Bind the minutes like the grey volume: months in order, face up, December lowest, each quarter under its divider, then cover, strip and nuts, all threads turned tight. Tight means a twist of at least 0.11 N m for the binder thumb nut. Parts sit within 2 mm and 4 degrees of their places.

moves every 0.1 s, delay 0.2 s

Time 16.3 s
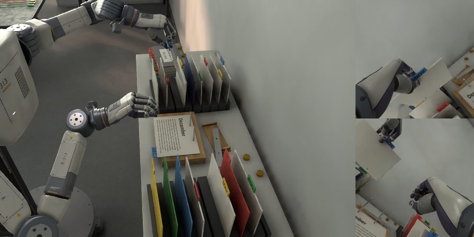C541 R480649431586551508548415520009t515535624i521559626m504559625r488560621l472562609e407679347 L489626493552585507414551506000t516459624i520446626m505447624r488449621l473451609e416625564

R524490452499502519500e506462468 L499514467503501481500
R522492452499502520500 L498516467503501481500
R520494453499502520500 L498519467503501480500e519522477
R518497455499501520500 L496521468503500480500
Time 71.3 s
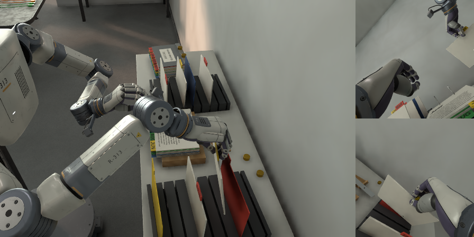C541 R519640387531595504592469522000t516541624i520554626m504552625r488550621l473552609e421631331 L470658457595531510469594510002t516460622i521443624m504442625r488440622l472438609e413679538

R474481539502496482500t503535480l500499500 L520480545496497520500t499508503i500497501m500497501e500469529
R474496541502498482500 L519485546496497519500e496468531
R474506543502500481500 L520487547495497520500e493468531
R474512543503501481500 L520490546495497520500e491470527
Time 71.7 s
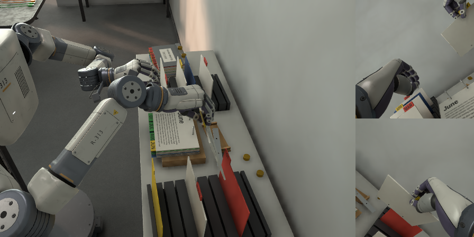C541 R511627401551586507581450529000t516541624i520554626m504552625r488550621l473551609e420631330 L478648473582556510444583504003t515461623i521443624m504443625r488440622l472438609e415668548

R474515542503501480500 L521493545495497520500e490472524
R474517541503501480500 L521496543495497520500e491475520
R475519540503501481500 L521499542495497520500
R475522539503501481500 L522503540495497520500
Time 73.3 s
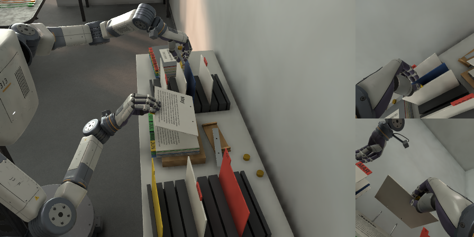C541 R479660452599514509512402518000t516541624i521555626m504552625r488550621l473550609e413682361 L502654520517598503402517486009t515465624i521441625m504441625r488440622l472438609e412647563

hold
hold
R499511499500499494500
R497523498501497487500
R497530497500496485500
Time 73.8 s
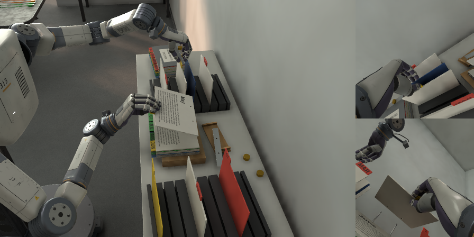C541 R479660452599514510512402519000t516541624i521555626m504552625r488550621l473550609e413682360 L502654520517598503402517486009t515465624i521441625m504441625r488440622l472438609e412647563

R497527497500496486500
R498518499500498491500t500535480
R498510500 L500501500
R499506500 L500510500
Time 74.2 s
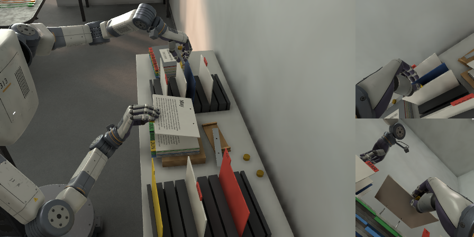C541 R478669451599496514493402519000t516541623i521555626m504552625r488550621l473550609e411684360 L502654520517598503402517486009t515465624i521441625m504441625r488440622l472438609e412647563

R500507500 L500520499
R501507501e502499502 L500525499
R500507501500500501500 L500524500
R500507500 L500520501
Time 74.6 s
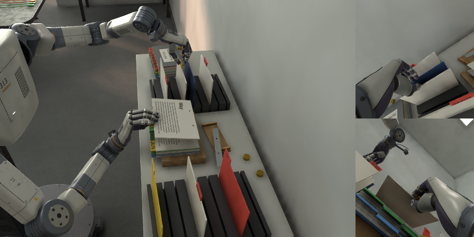C541 R477673451599493514490402519000t516541623i521555626m504553625r488550621l473550609e410684361 L502658520517598503402517486009t515465624i521441625m504441625r488440622l472438609e411648564

R500507498500500502500 L500516500t500494500i500504500m500504500r500505500l500505500
R500507499500500503500 L498509500
R500506500499500503500 L497504499i500504500m500505500r500506500l500505500
R500504501t499534481 Lt501500500i500504500m500505500r500506500l500502500
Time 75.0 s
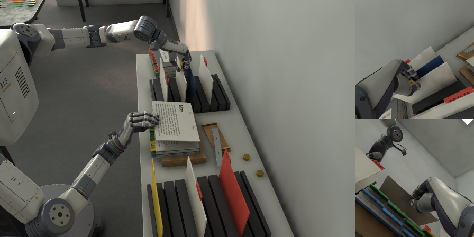C541 R478676451599495515492402519000t516541623i521555626m504553625r488550621l473550609e410685361 L502666520517598503403517486006t515463625i521443625m504443625r488442622l472440609e408651564

Li500504500m500505500r500501500l501499500
Lt500497499m500501500r500502499l501500500
L500501500t502481493i500506497m500502498r500503499l501501500
Lt504467485i499512494m501506496r500504498l500501500
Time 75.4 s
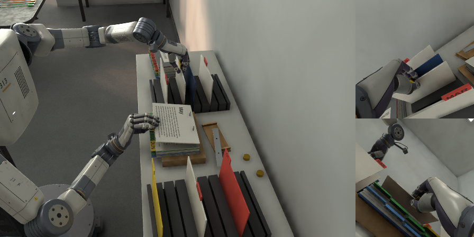C541 R478677451599497515494402519000t515541623i521555626m504553625r488550621l473550609e410685361 L501667520517598503403518486002t515463625i521446625m504447626r488446622l472443609e408651564

R500501500500500501500t499518492i499488495m500496498r500498499l500499500 Lt506459477i499519490m501510494r501506497l500502500
R500504500500500502500t500501500i500499500m500499500r500499500l500499500 Lm501511494r501508497
R500505500500500503500t500498500i500502500m500502500r500502500l499502500 Lt506462479i499520490r501507497l500503499
Rt500496500i500504500m500504500r500505500l500504500 Ll501503499
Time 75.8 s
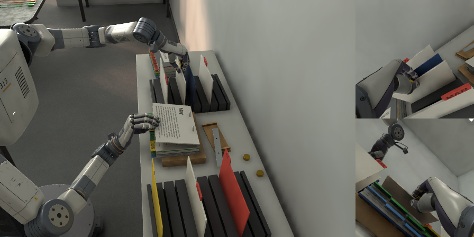C541 R478678452599497515495402519000t515541624i520555626m504553625r488550621l473550609e410685361 L501667520517599503402517486000t515460624i520447625m504446625r487446622l473443609e408651564

Rt499495500i500506500m500508500r500509500l500511500 Lr502508497
Rt499494500i500505499r500509501
R496501499t499494500i501503500 L500495500
R489504498i501500500l500505500 L500486500
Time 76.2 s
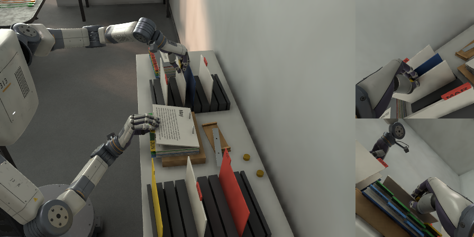C541 R478679452599500515497402519007t516536624i520559626m504557625r488555621l472554609e409685361 L501667520517599503402517487000t515459624i522447625m504446625r487446622l473444609e408651565

R478504497 L500471498500500499500
R467502495 L498459495501500497500
R466490494500500503500 L495451487502502494500e511484498
R475471494499501510500t500501500e493498484 L492449477504505489500
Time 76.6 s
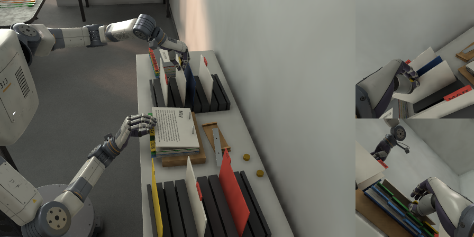C541 R473680451599500515497402519017t515530624i521561626m504561626r488561622l472563609e407687360 L501662520517599503402517487000t515460624i522447625m504446625r488446622l473444609e409650564

R493456491499502516500t501503499i500497499m500499499r500499500l500498500e502492485 L489450470505508486500
R511450488499502518500t501513497i499492498m500496499e510486487 L488452466506509485500t503463479i497522489m501509495r500504498
R523452482499502519500t501504499i500497499m500499499e515480487 L488458465506508484500
R528456475499501520500t501513496i499493498m500496499e518474483 L489466462505507482500
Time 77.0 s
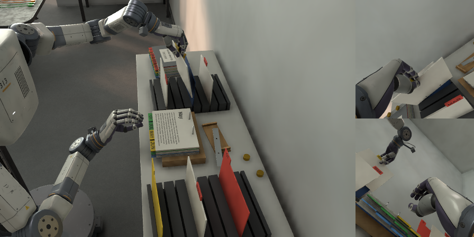C541 R464671448598512513510402520015t515530624i521560626m504561625r488561622l472563609e404687354 L499642512530595505405531494000t517459624i522445625m504447625r488449621l473446609e413644563

R528463468499501520500t499497502i500504501m500501501e517470477 L489478461505506481500
R529470461499501520500t500504500i500499500m500499500e514465472 L490492460505504480500
R528477456499502520500t501511496i500495498m500496499e509461468 L491504461504502480500
R528481452499502520500t500496501i500503501m500501500 L492512460503502480500
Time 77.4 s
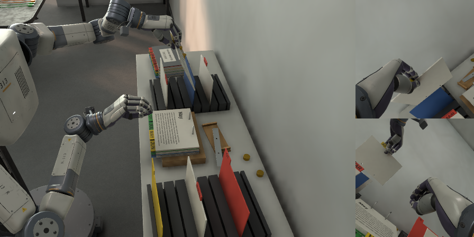C541 R474654439592538511536409520000t516541622i520554624m504558624r488560622l472561609e410677347 L495627497553584508415553507000t517459624i522446625m505447625r488449621l473446609e418643559

R525484451498502520500 L492516460503501480500
R523487449498502520500 L491519461503501479500
R519490449499502520500e489459465 L490521462503501479500
R513493450499502520500 L489525463503501479500
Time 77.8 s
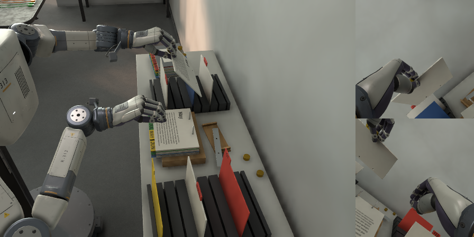C541 R484647420578562508559422520004t515539623i521557625m504558625r488560622l472561609e412661333 L492630482574566509433574511000t517459624i522446625m505447625r488449621l473446609e421653553

R507495451499502521500 L488530464503501479500e494534479
R501499452499502521500 L486536466503501479500e490533480
R496503452499502521500 L484541469503500480500t502463479i497522488e487533481
R491506453499502521500 L483545471503500480500e486531481
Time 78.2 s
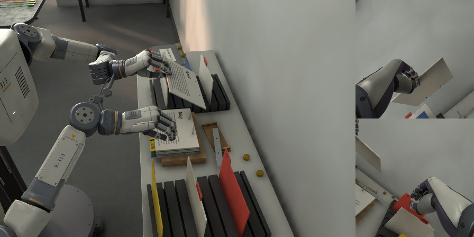C541 R488644399558581505579442519010t515535624i521559626m504559625r488560622l472561609e406646320 L487639466590542510457589515000t517459624i522445625m505447625r488449621l473446609e419667544

R488509454499502520500 L484540475503501483500
R487512455499501520500 L488531482502501487500
R488516463499501517500 L493518489501500492500
R493518477500501511500 L497508495
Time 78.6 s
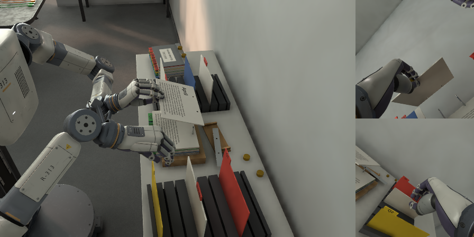C541 R484646380534594503593466517010t515535624i521559626m504559625r488560622l472561609e397637312 L481655455598517510482597518000t516459624i522445625m505447625r488449621l473446609e414679537

R497515491500501505500
R499508497
hold
hold
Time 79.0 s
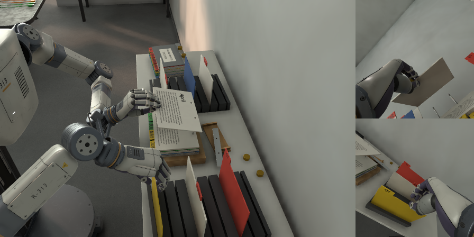C541 R480653369517598503597482516010t515535624i521559626m504559625r488560622l472561609e391636309 L479660452599510510488598519000t516459624i522445625m505447625r488449621l473446609e413682534

R500500501 Lt501464479i497523488
hold
hold
R500500500
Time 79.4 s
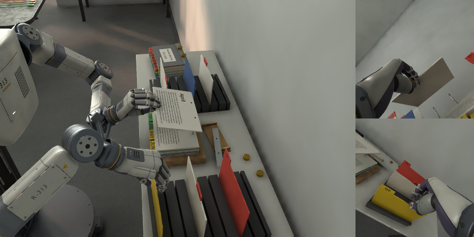C541 R480654369517598503597483515010t515535624i521559626m504559625r488560622l472561609e390636309 L479660452599510510488598519000t516459624i522445625m505447625r488449621l473446609e413682534

hold
L500502500500501499500
L498511501500501496500
L496522501500502493500
L494527501499502492500
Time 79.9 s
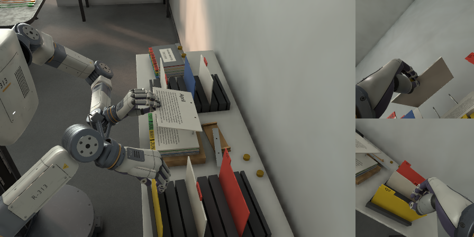C541 R480654369517598503597482515010t515535624i521559626m504559625r488560622l472561609e391636309 L479660452599510510489598519000t516459624i521445625m505447625r488449621l473446609e413682534

L494526501499502493500
L497518501e498503499
R500502500 L499511500500500498500
R503510501 L500506500
